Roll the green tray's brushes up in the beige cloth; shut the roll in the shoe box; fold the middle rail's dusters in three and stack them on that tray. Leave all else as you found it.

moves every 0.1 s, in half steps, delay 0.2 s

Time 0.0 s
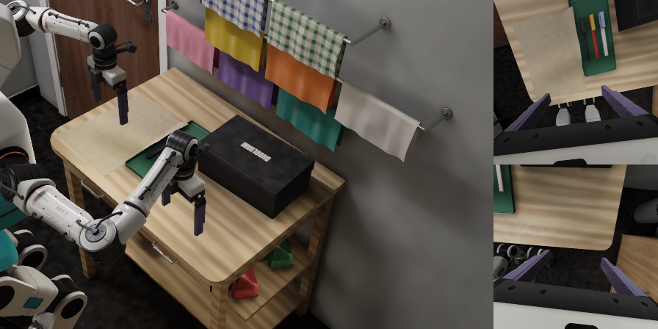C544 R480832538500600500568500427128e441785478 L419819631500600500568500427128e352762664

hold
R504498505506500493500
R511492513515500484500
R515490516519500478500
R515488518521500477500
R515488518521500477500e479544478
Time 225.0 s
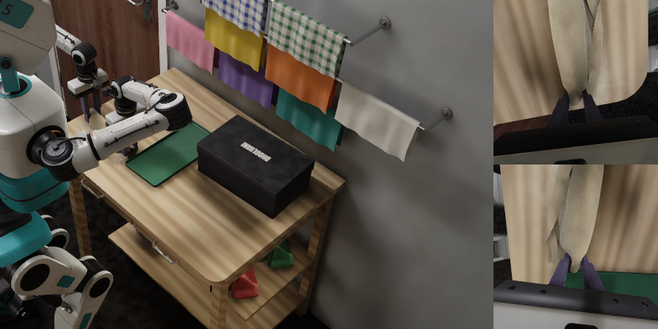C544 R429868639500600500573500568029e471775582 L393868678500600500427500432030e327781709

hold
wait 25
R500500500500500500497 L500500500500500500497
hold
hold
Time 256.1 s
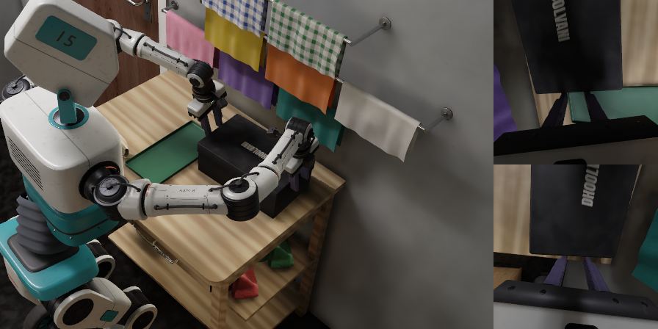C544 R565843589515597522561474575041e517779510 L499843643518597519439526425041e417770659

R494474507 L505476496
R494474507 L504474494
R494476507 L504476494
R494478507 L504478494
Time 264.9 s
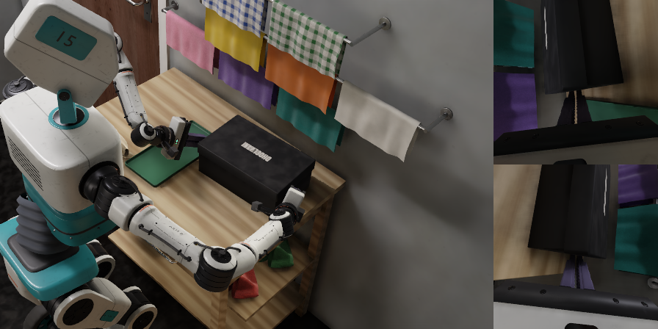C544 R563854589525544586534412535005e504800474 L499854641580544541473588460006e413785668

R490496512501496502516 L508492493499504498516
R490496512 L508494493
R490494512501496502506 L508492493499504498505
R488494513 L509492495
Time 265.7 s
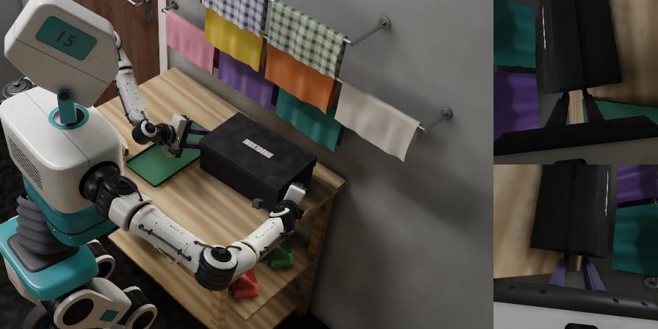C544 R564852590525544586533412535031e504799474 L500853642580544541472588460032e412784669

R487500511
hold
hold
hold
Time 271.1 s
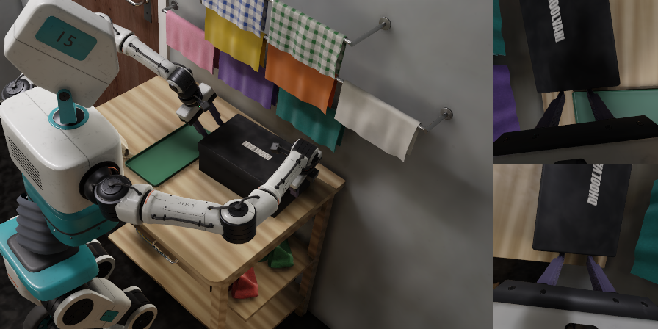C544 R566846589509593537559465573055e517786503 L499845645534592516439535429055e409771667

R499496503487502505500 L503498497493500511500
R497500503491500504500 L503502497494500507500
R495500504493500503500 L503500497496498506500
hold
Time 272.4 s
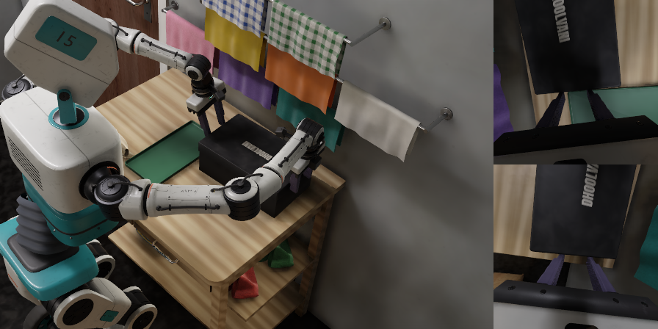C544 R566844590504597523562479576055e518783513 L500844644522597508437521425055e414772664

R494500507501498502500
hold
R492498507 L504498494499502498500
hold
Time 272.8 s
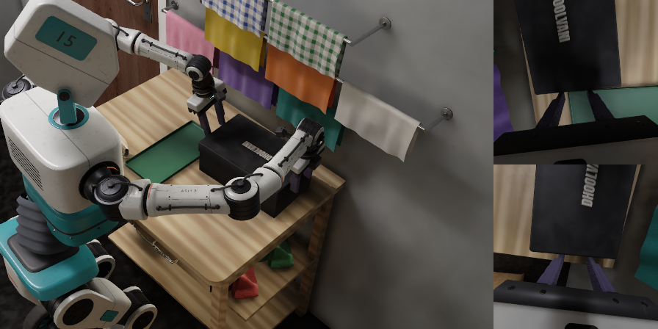C544 R566844590504597523562479576055e518783514 L500844644521597509437521425055e415772663

L506498493
hold
hold
R492500507
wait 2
R492498507
R492496507 L505494492
R492492507 L505492492
R492490507 L506490493
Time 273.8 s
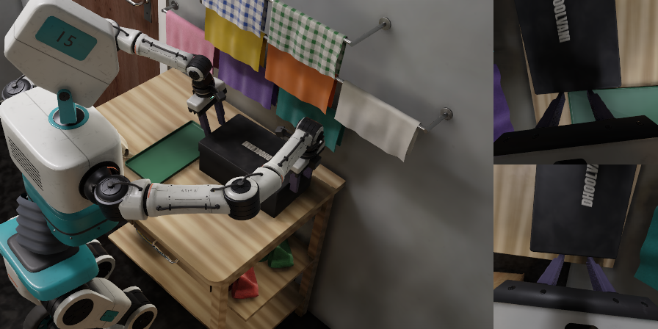C544 R565844590505597523562479576055e518782514 L500844644521597509437521425055e415772663

R492488507 L506488493
R493488509 L506486493
R493488509 L505486492
R492488507 L507488491
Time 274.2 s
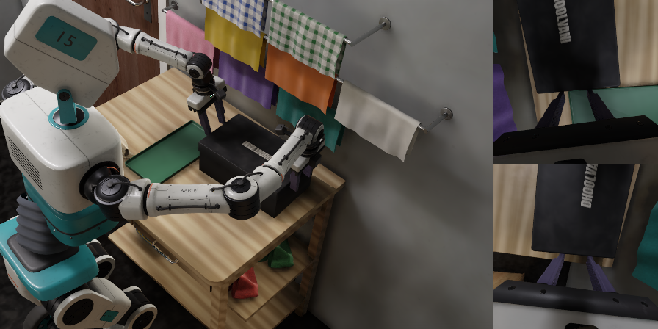C544 R565842590505597523562479576055e518782514 L500842644521597509437521425055e415771663

R492488507 L507488491
R492488507 L505488492
hold
hold
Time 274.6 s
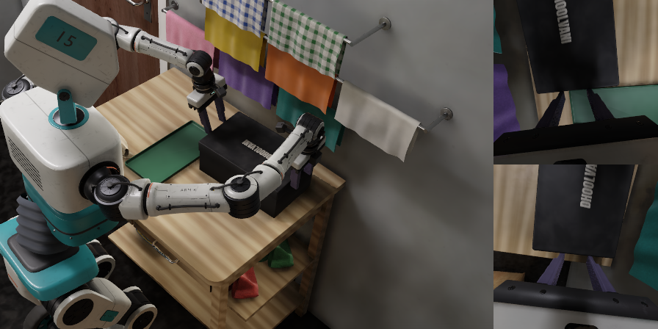C544 R565840589505597523562479576055e518781514 L500839644521597509437521425055e415771662

L508498493
hold
hold
hold
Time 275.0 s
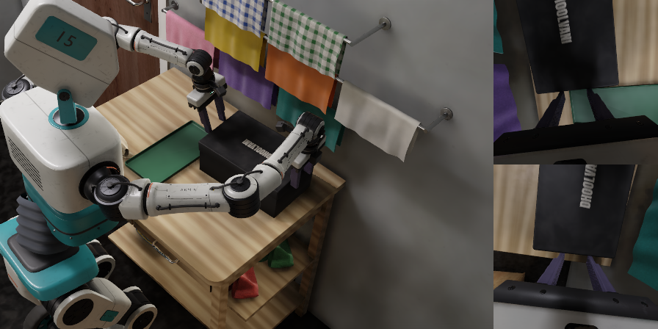C544 R565839589505597523562479576055e518781514 L500839644521597509437521425055e415771662

R495502508 L505502492
R494506507 L504506494
R494510507 L504508494
R494508507 L504506494
R494504507 L504504494
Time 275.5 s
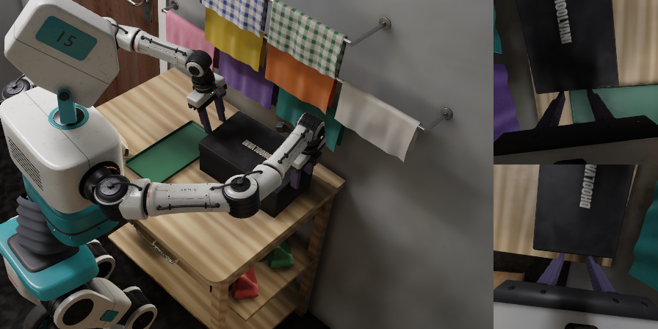C544 R565841590504597523562479576055e518781514 L500840644521597509437521425055e414771663

hold
hold
hold
R501502502499500496500 L501502497503500501500
R504506499495502491500 L496506501507500506500
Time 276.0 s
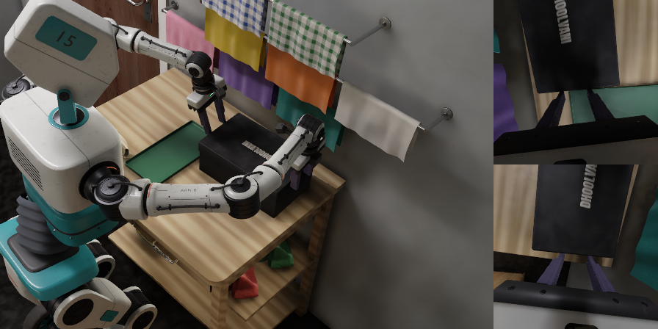C544 R565841590504597523562479576055e518782514 L500841644521597509437521425055e414771663

R505508496492502490500 L497510503508500510500
R503512497492502490500 L500512504508498510500
R500514500492502490500 L499514503508496510500
R500512500492504490500 L498512501510496509500
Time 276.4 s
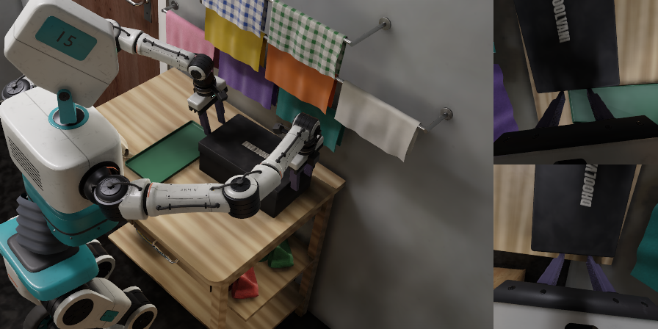C544 R566843589511598518562479576055e518781514 L499842644516598514437521426055e418772659

R500506500495502493500 L500508500
hold
hold
hold
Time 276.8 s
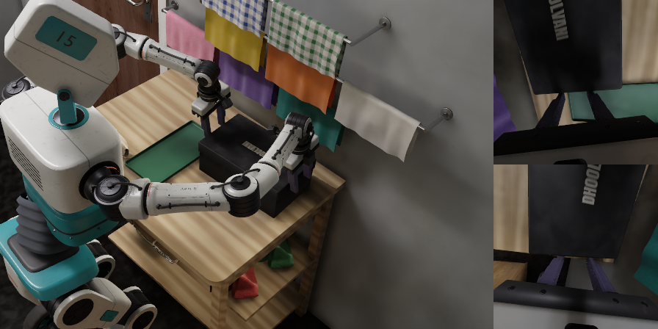C544 R566845589517598514562479576055e518781514 L499845644511598519437521425055e421772656

hold
R499500503 L503500497
R495500504 L507500495
R492500507 L506500493
R490500508 L507500491
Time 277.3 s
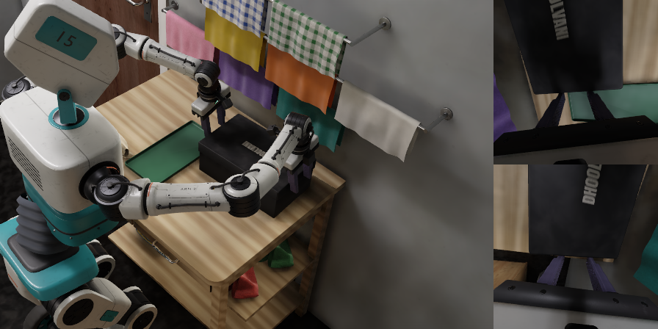C544 R566845589517598514562479576055e518781515 L499845644511598519437521425055e421772656

hold
L507500491
hold
R493500509
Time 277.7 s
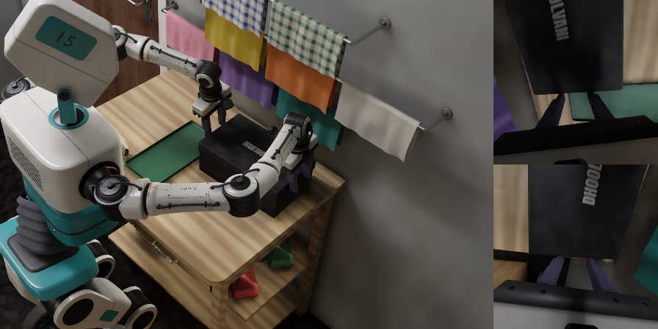C544 R566845589517598513562479576055e518781515 L500845644510598519437521425055e422773655

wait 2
R492500507
L505498492
R492496507 L505496492
R492492507 L505492492
R493490509 L506488493
R493488509 L508488493
R492488507 L507488491
R492488507 L505486492
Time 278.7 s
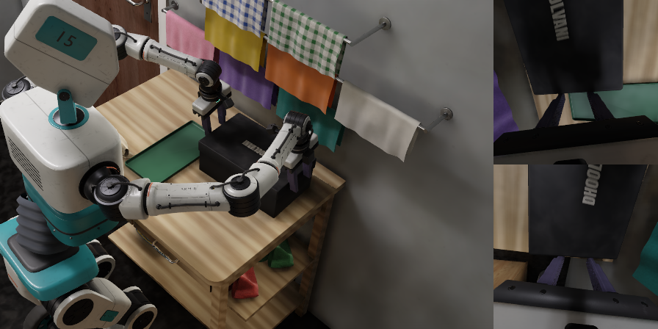C544 R566843589517598513562479576055e518780515 L500843645510598519437521425055e422772655

R493486509 L505486492
R493486509 L507488491
R493490509 L507488491
R490494508
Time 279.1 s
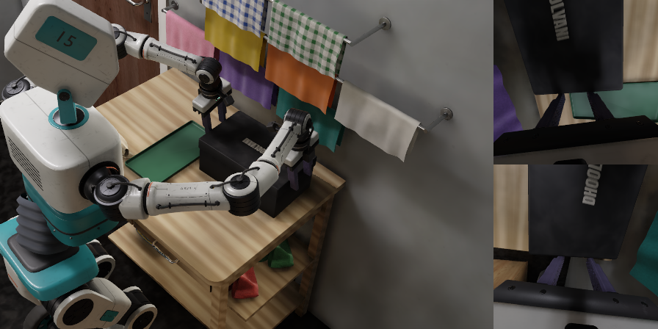C544 R566841589517598513562479576055e518780515 L500841645510598519437521425055e422771655

hold
R491498510
hold
R491498510
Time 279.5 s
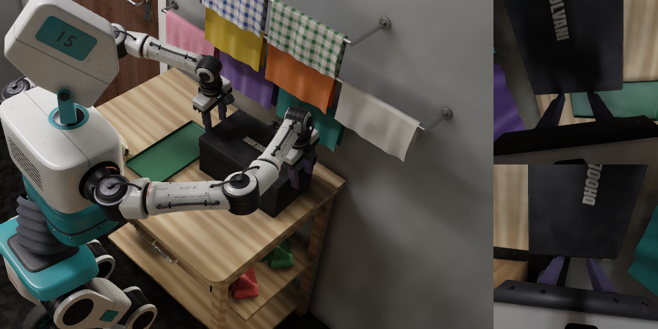C544 R566840589517598513562479576055e518779515 L500840645510598519437521426055e421771655

R490490508 L505490492
R490482508 L505480492
R493476509 L505474492
R493474509 L505474492
R492474507 L505474490
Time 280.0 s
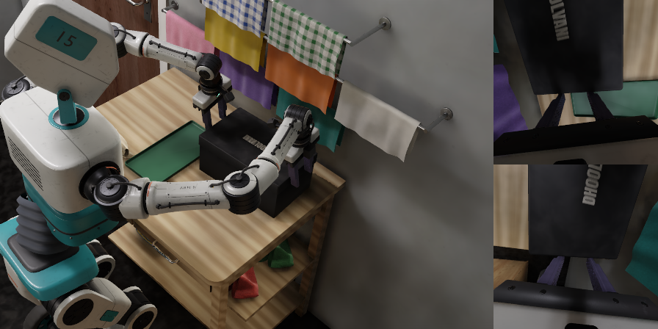C544 R566837589517598513562479576055e517778515 L500837645510598519437521426055e421769654

R489474504 L502476489
R483480496 L497480480
R476486488 L489484472
R467490476 L481490460
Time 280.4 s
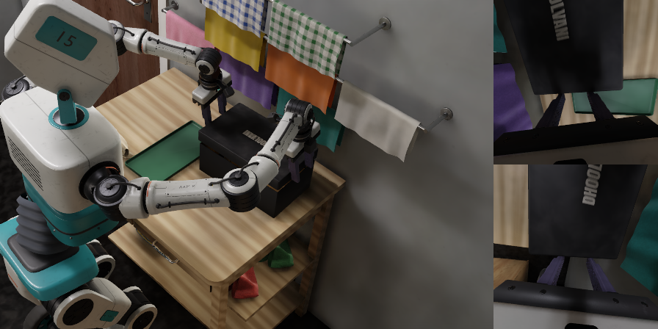C544 R565832588517598513562479576055e517777514 L499832643510598519437521425055e421767654

R459492464 L472494449
R450496453 L463496437
R445498446 L459496430
R441498441 L455498425
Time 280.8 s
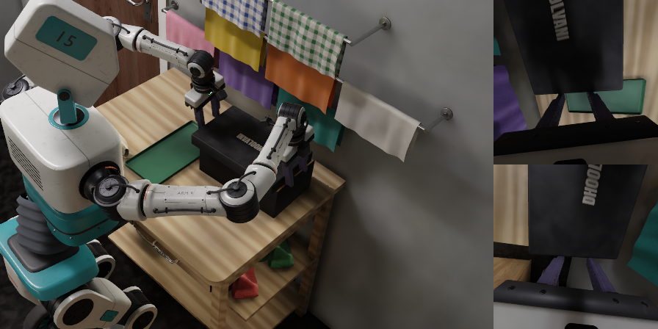C544 R558831579518598513562478576055e516778503 L492831635510598520437522425055e418765656

R439498440 L452498424
R439500440 L453498426
R441500441 L454496428
R444500442 L456498429
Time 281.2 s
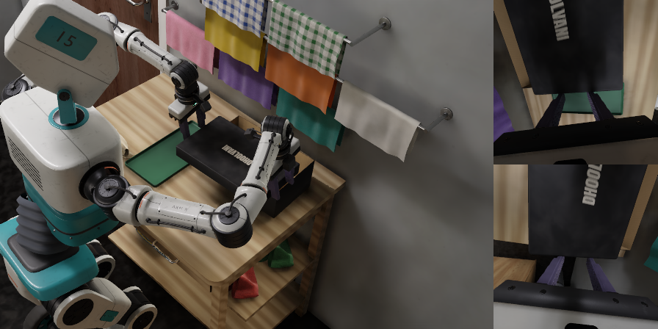C544 R547831565518597514562478576055e511781487 L481831620511597520437522426055e417762656

R447502445 L458500433
R452508452 L464506439
R457514459 L469512446
R464526467 L476524453
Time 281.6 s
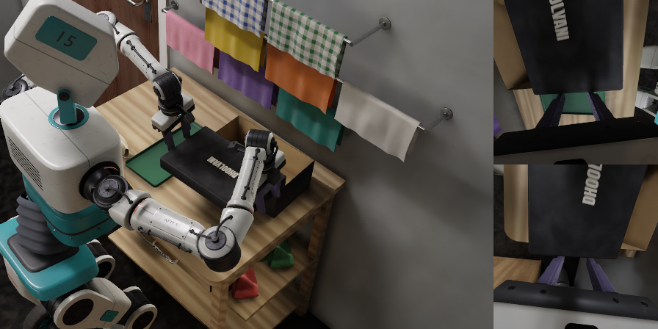C544 R537831552518597514562478576055e504786474 L471831608510597520437522425055e418760653

R470538477 L482536464
R479550489 L491550476
R486560497 L498560484
R490568502 L502566489
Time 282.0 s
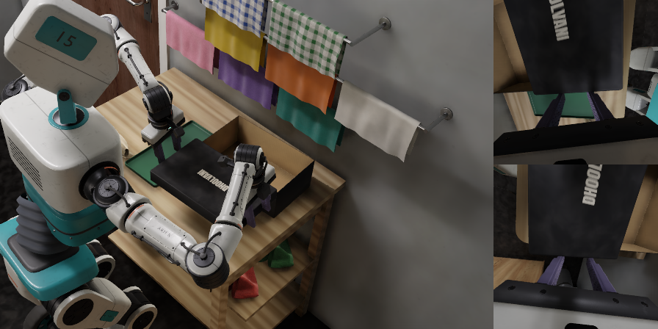C544 R532839546518597514562478576055e499790467 L466839601510598520437522425055e420762651

R493568503 L503566492
R493564505 L505562492
R493558505 L506556493
R493548505 L506546493
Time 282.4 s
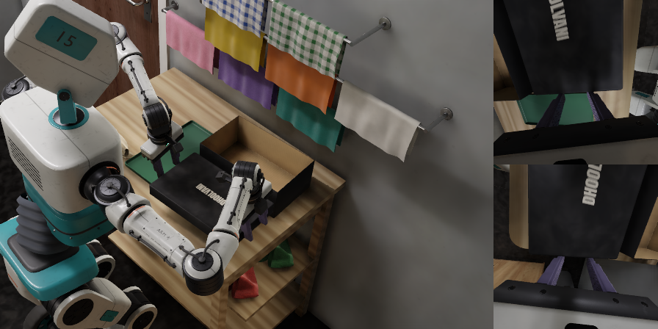C544 R532853546517598514562479576055e497792465 L466853601510598519437521425055e423769651

R491540505 L505538492
R491532505 L503530492
R493524505 L506522493
R494516507 L506514493
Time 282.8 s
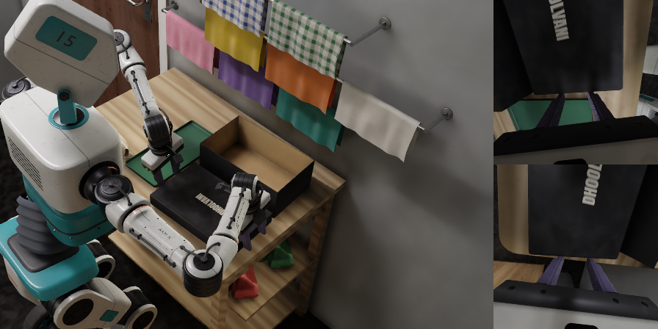C544 R532862545517598513562479576055e497793465 L466862600510598519437521425055e425774651

R494512507 L506510493
hold
hold
hold
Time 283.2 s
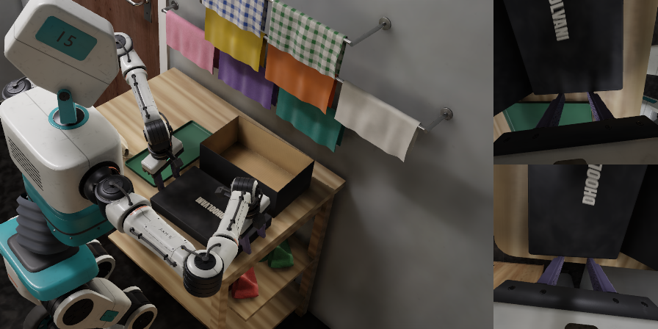C544 R532865546517598513562479576055e497793465 L466865600510598519437521425055e426776651

R493502505 L506500493
hold
R493502505 L504500494
L504500494
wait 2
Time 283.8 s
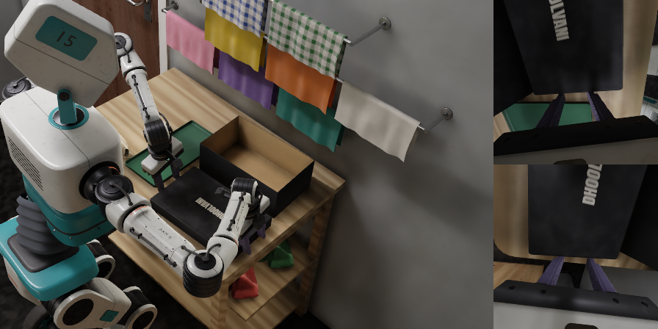C544 R532865545517598514562479576055e497793465 L466865600510598519437521425055e426776651

hold
R500500500 L500498500
R505500496 L495496504
R509490495 L491488505
R506476493 L491476505
R505456496 L494458507
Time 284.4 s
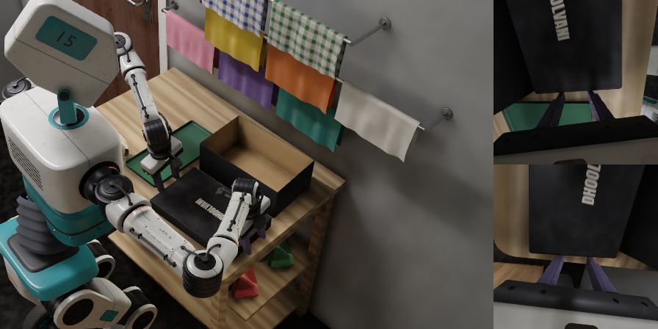C544 R533865545516598514562479576055e497793465 L465865601511598519437521425055e425775652

R502446499 L494448507
R500464500 L497464503501500502500
hold
L500498500
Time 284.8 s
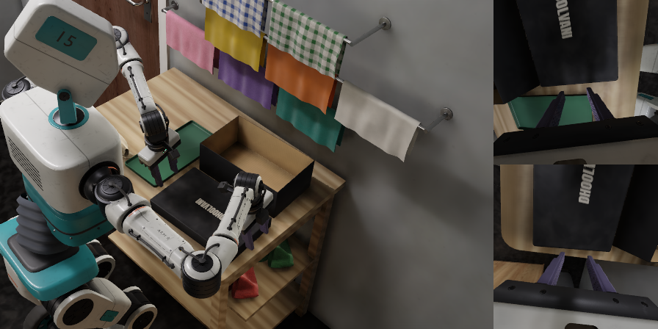C544 R533856544517598514562478576055e497792464 L463856602511598519437521425055e422771654

L500500500
R495498504 L497498503500500500503
R466490530499502503500 L477492524498502501500
R434482557497504503500 L456482547496502501500
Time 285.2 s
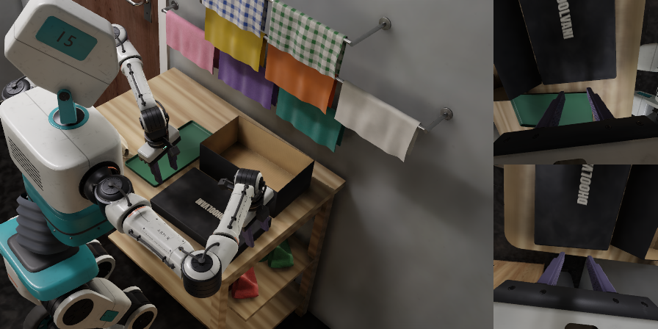C544 R533855544517598514562479576055e497792465 L463855602510598519437521425055e422771654

R418478572497502503500 L445478559494502502500e437484560
R418478572497502503500 L445478557497502503505
R420480571498502505500e549474578 L447480557497502503500
R420480571498502505500e546468587 L445482559497502503503
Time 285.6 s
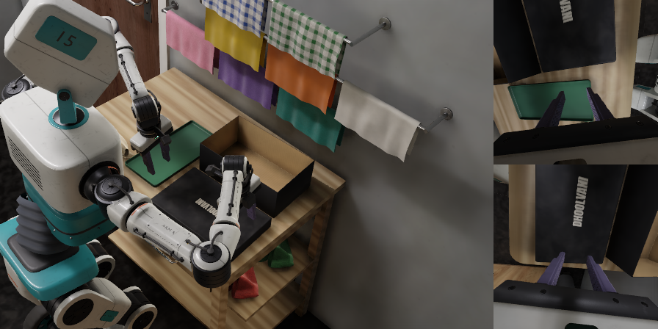C544 R519851556515598512564481575055e506790476 L454851612510598516436518426055e409768666

R420482571498504505500 L445484559495504504500
R417484570498504505500 L445484557
R418486572498502505500 L445486557498502505500
R420488571498502505500 L445488557498502505504
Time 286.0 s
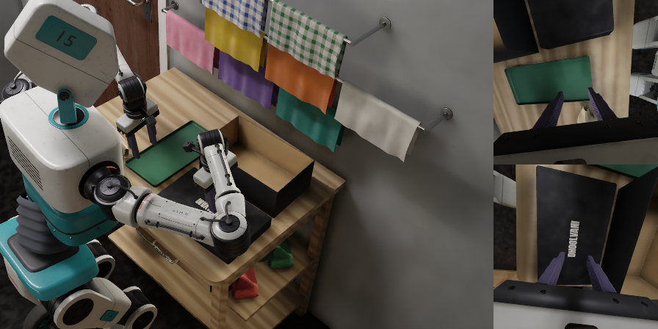C544 R502847572512599509566485574055e515783496 L442847624509599512433515427061e391768678

R420490571498502505500e510474616 L447490557497502503500
R418492572498502505500e501474615 L447492557497502503500
R417496570498504505500e490478615 L445494557497502503500
R419498569498504505500 L445498559495502504503
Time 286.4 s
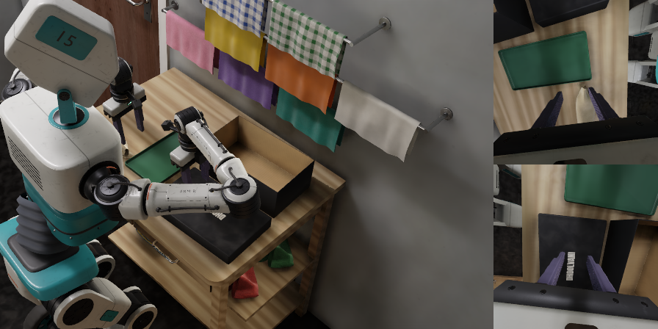C544 R484845587510599506568489573055e517777522 L430845637507599510432512428065e370772684

R420500571498502505500 L445500557496502506500e405524504
R418500572500502504500 L445502557498502505500e409522496
R418504572500502504500 L447504557499504503500e410524489
R420506571500502504500 L445506557497504503503
